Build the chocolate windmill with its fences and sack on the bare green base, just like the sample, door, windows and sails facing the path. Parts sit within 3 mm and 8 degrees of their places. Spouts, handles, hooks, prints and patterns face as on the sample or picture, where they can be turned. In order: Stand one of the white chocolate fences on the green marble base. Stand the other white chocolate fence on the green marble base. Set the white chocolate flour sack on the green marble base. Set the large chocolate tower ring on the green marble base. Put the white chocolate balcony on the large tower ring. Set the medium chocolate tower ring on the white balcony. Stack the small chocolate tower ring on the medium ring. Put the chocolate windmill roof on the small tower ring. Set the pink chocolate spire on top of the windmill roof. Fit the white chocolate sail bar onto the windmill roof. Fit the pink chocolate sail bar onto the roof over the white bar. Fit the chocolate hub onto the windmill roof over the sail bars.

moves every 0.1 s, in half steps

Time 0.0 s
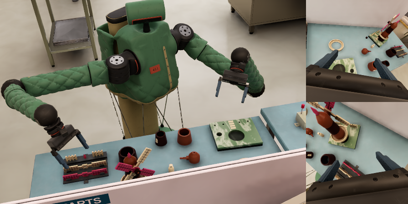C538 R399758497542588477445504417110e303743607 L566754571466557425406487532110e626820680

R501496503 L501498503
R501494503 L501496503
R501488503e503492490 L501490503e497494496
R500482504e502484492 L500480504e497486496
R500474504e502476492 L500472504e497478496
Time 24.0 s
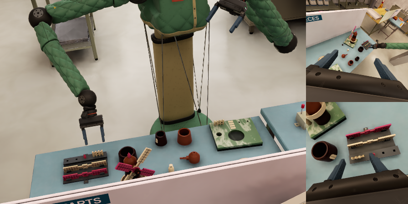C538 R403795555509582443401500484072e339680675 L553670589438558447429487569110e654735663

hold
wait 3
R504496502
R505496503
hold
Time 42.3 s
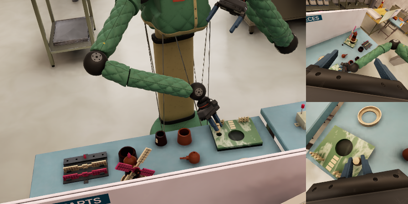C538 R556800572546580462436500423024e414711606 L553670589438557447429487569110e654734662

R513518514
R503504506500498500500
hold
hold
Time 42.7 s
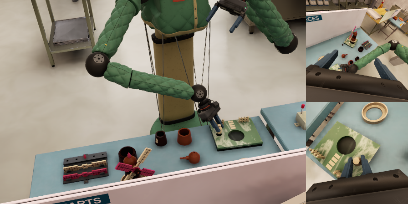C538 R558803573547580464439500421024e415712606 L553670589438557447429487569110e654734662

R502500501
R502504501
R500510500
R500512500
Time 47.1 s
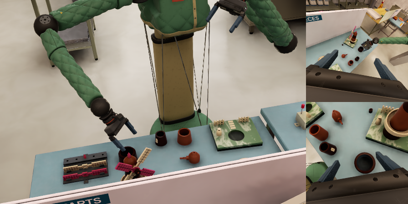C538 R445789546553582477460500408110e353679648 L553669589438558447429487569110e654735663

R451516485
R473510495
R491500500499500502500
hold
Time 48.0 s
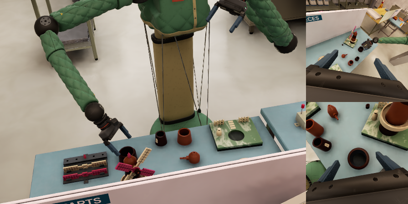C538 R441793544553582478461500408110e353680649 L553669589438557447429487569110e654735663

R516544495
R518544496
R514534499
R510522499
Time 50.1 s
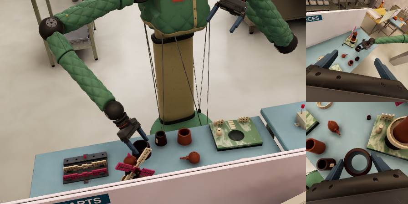C538 R464789539550582471450500413082e363677636 L553670589438557447429487569110e654735663

R612456504500520500500
R613458507500520500500e563476434
R611462510500520500500e563486439
R609464514500520500500e559500446
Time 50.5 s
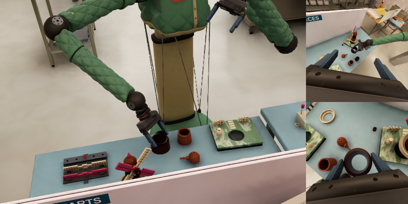C538 R487782540545582465439500421082e373671625 L553670589438557447429487569110e654735663

R611468517500520500500e560516448
R612470520500520500500e565524447
R611474522500518500500e571522445
R611478522499518497500e575524445
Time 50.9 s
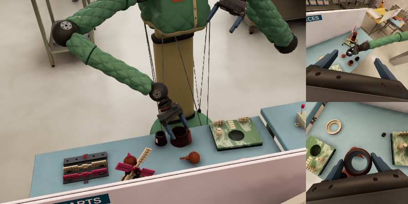C538 R510777544540582459428500430082e383674616 L553670589438558447429487569110e654734663

R613478523498520499500e580526446
R611482526500520500500e586530447
R612488529500518500500e593528446
R612492529498518499500e602526446
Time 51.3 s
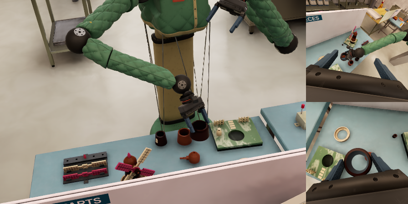C538 R533774549534582454419500441082e399679606 L553670589438557447429487569110e654734662

R612498533500518500500
R609502534500520500500
R607512538500520500500e612544461
R605522541498518499500e617544466
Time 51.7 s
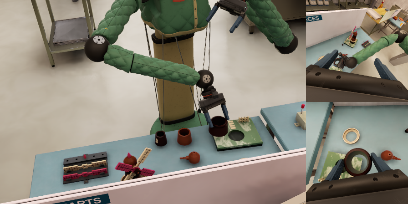C538 R555776556527582450412500453082e420686598 L553670589438558447429487569110e654734662

R597534544498518499500e615550474
R591546547500518500500e613556480
R576554544500518500500e602560489
R562558541500516500500e589560496
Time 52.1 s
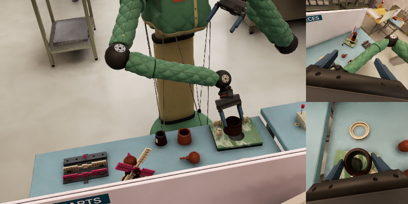C538 R573787565520582446406500465082e441696594 L554670589438557447429487569110e654734662

R540554535500512500500
R522538523498508499500
R507518513
R501504507500502500500
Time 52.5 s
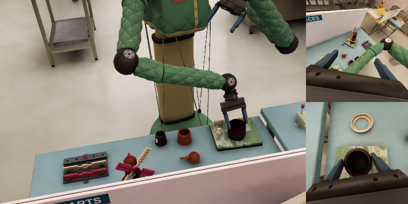C538 R578794568518582445405500470082e450704594 L554670589438557447429487569110e654734662

hold
hold
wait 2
R497496501
hold
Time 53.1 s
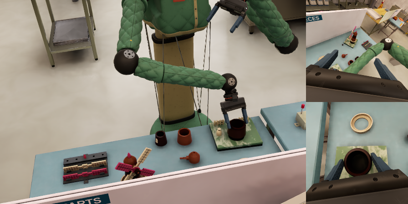C538 R578794569517582445405500470082e450704594 L554670589438557447429487569110e654734662

R497496501
hold
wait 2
R499500502
R499502502
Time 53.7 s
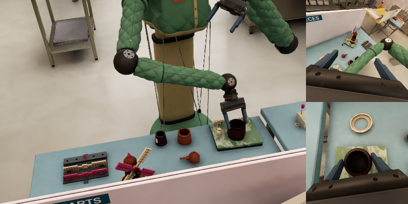C538 R577794568517582445405500470082e450704594 L554670589438557447429487569110e654734662

R500506500
R500510500
R499514502
R499514502
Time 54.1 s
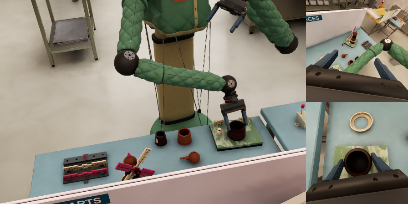C538 R578797568517582445405500470082e450706595 L554670589438557447429487569110e654734662

R499510502
R498506504
hold
hold
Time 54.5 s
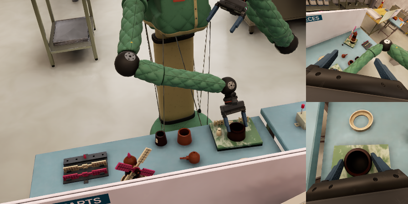C538 R578799568517582445405500470082e451707595 L554670589438557447429487569110e654734662

hold
R499498502500500500520
hold
hold
hold
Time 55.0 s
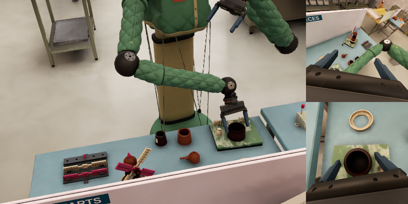C538 R578799568517582445405500470102e451707595 L554670589438557447429487569110e654734662

hold
R499496502
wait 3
R497482505e506490497
R497466505500498500500e503480495
R502456492498494499500e497474494
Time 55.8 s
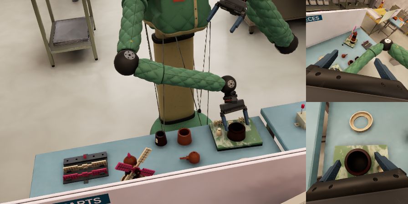C538 R577796568517582445405500469102e450705595 L554670589438557447429487569110e654734662

R505458473498488499500
R514470441498478499500
R520490417496472498460e510480494
R525510400496468498460e519486494
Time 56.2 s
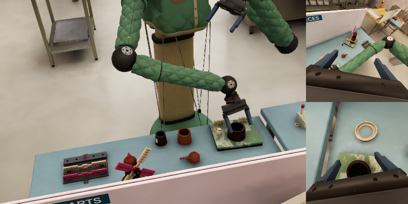C538 R580791557526581447410500456097e449699593 L554669589438557447429487569110e654734662

R527526401496468498460e531500497
R528538406496468498460e539510499
R527544417495468497468e551514498
R522542435497474496500
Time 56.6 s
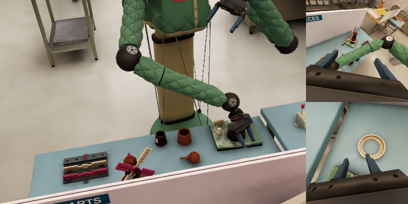C538 R586799537538579452422500437040e455698593 L554670589438557447429487569110e654734662

R518534455497480496500
R507520479498488499500
hold
hold
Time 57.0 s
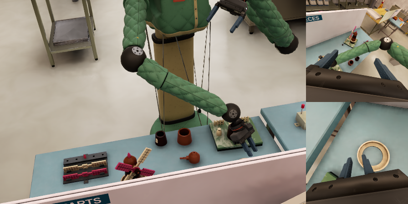C538 R589804531543578456429500430030e459700593 L554670589438557447429487569110e654734662

hold
hold
hold
R500500504
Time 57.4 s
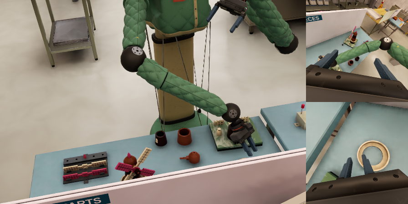C538 R589804531543578456429500430030e459700593 L554670589438557447429487569110e654734662

hold
R500498504
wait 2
R501510498
R506524494
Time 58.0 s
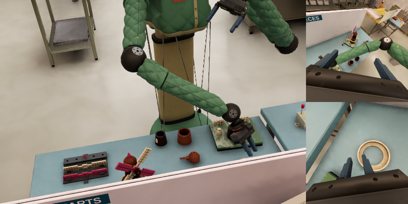C538 R589805531543578456429500430030e459701593 L554669589438557447429487569110e654734662

R509538491e545530506
R510538490498502499500e546532507
R508530493
R504520497
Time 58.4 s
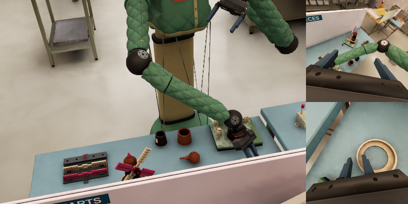C538 R591813528543578455428500430030e464706594 L554670589438557447429487569110e654734662

hold
hold
hold
R498498504500500500477
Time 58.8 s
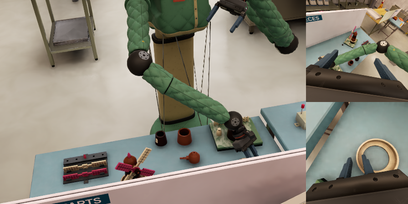C538 R591814528543578455428500431030e465707594 L554669589438557447429487569110e654734662

hold
hold
hold
R498496504500500500497
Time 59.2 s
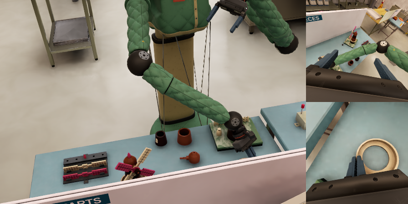C538 R591814528543578455428500431004e465707594 L554670589438557447429487569110e654734662

hold
R498496504500500500504
hold
hold
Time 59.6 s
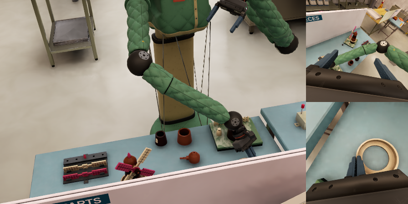C538 R591814528543578455428500431003e465707594 L554670589438557447429487569110e654734662

R498498504500500500497
hold
hold
R498490504500500500509
R498482504
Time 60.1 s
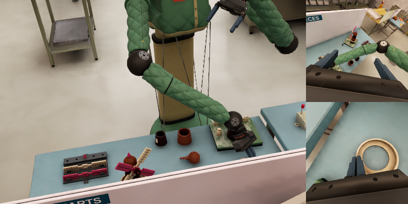C538 R591814528543578455428500431003e465706594 L554670589438557447429487569110e654734662

R499466506
R498450512500504500500
R496430528500508500500e493468492
R498418545500510500500
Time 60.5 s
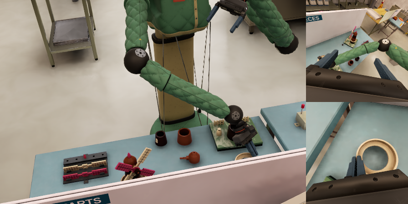C538 R591804531542578454426500433003e461702593 L554670589438557447429487569110e654734662

R498414563500512500500
R495426579500514500500e481480497
R497436597499514502500e488484498
R497452606499514502500e496498500
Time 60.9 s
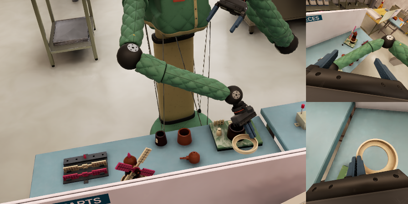C538 R590789546538578450420500440003e455695592 L554669589438557447429487569110e654734662

R498474613500514500500e501514503
R499492611500514500500e509526505
R498510604500512500500e515534506
R497520585500510500500
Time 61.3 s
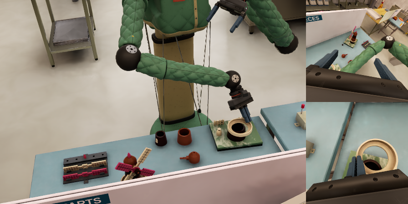C538 R590786568532578446415499448003e454698593 L554669589438557447429487569110e654734662

R499522561502508501500
R499516536
R499508515500502500500
hold
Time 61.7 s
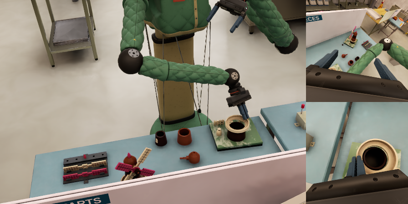C538 R589791576530578446413500451003e455704594 L554670589438557447429487569110e654734662

hold
R499496502
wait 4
R497496501
hold
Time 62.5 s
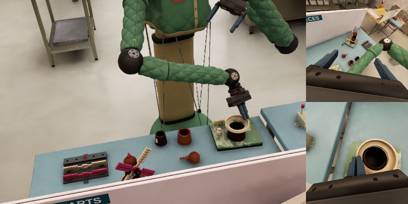C538 R589791576530578446413500451003e455704594 L554670589438557447429487569110e654734662

R499496502
hold
R499498502499500502500
R499500502
R500504500496500503500
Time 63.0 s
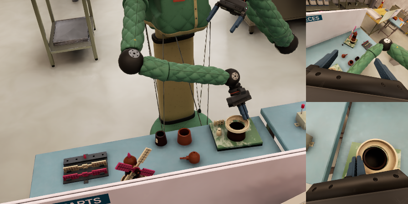C538 R590791576530578445413499451003e456704594 L554670589438557447429487569110e654734662

R498510499495500504500
R497514501
R499514502e515506501
R499512502
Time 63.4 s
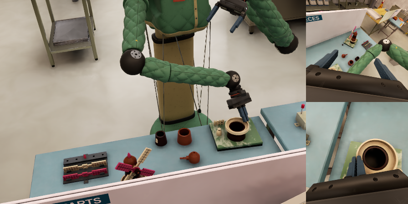C538 R590794576528578444413496451003e457705594 L554670589438557447429487569110e654734662

R499506502499500502500
R498504504
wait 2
R499498502500500500510
hold
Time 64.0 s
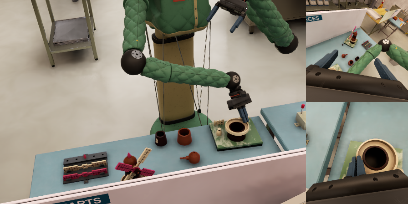C538 R590795576527578444413496451003e458705594 L554670589438557447429487569110e654734662

hold
hold
hold
hold
R496486503 L516516509501496498500
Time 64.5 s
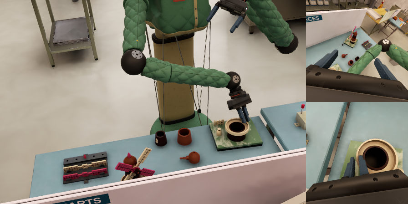C538 R590795576527578444413496451013e458705594 L554670589438557447429487569110e654734662

R492474502 L536538517503492495500
R477460501501502498500 L556560526506488494500
R455454503503504499500 L568572530507488492500
R426454503503508499500e436470500 L574582531508486490500e552542585
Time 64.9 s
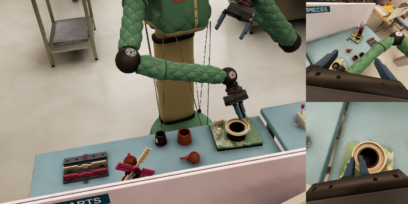C538 R583788576527579444412497453013e452702594 L567683594445562444423488562110e662740674

R405460503503508499540e420470504 L574584531508484490500
R390472501504508500540e407476511 L572582530508484490500
R381482501504508500540e399480518 L575584530508484490500
R379488500504510500540e398484524 L576584532508486490500
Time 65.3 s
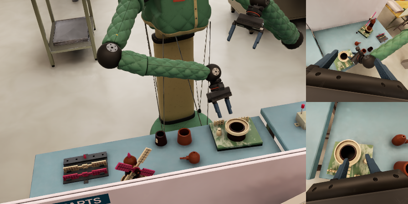C538 R561782576524580444409498458053e432695596 L582701600456568442415490552110e673747693

R381494501504510500540e402486529 L576584532508486490500
R381500501504510502532e402490533 L578584533508484489500
R382504499504508502500e406492538 L579584531508484489500
R383512498504508500500e406494542 L579584531508484490500
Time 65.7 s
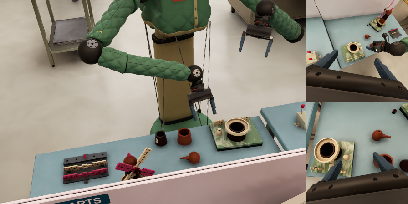C538 R536783575520581445407499464094e410693603 L599719607467574442410493542110e682750715

R386518497504510500500e413496543 L578584533508484490500
R394528494504510500500e425498541 L578584533508484490500
R408532493504508500500 L577580530508484490500
R434528491 L571576529508486490500
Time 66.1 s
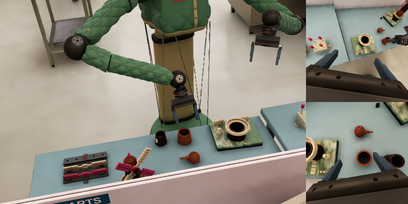C538 R515789574517583447405500470094e393692612 L615737614479579443405497532110e689749737

R460522494502504501500 L563566527507488492500
R481512497 L550552521506490494500
L535536515505492496500
R499496502 L519516508
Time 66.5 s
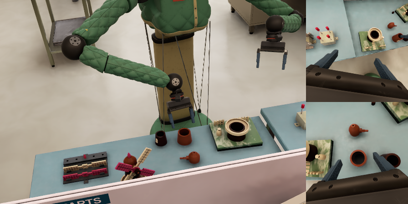C538 R512791573516584447404500471094e389693615 L624747617485582445403500525110e692747748

hold
hold
L496496503
hold
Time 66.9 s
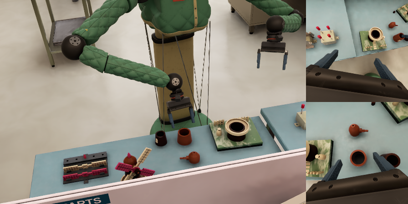C538 R512791573516583447404500471094e389693615 L625747617485582445403500525110e693747749

R499498502
L498496504
L497494505
hold
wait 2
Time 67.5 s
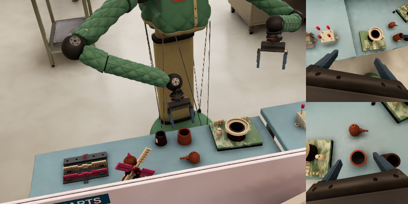C538 R512791573515583447404500471094e389693615 L624747618485582445403500525110e693746749

R500512496
R503530490e519516490
R504542489e523518487
R504544489498498499500e524524490
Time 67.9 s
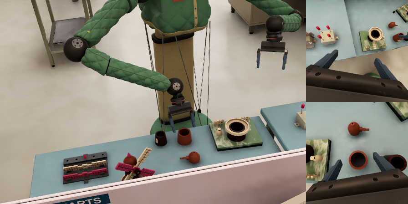C538 R513798571516583447404500471094e391695614 L624747618485582445403500525110e693747749

R500536491e517520493 L499498502
R498522495
R501508498
hold
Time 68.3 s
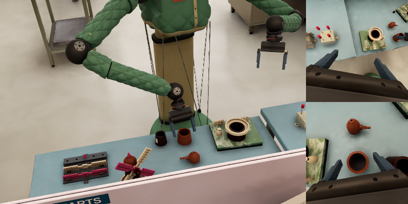C538 R513803569516583447404500471094e393698613 L624747618485582445403500525110e693747749

R499498502
R499498502500500500468
hold
hold
hold
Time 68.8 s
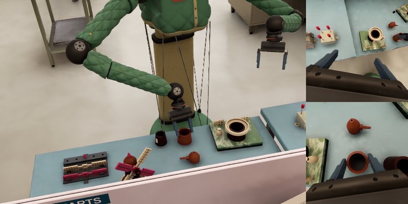C538 R513803569516583447404500471064e393698613 L624747618485582445403500525110e693747749

R498496504500500500497
hold
hold
hold
R499490502
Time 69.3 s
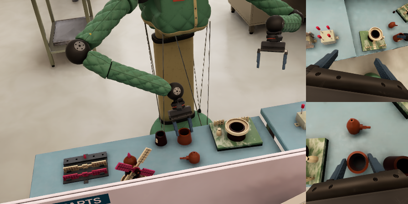C538 R513803570516583447404500471063e393698613 L624747618485582445403500525110e693747749

R500480500
R504464500
R512450502500498500500e506474489
R531432501500494500500e517468482
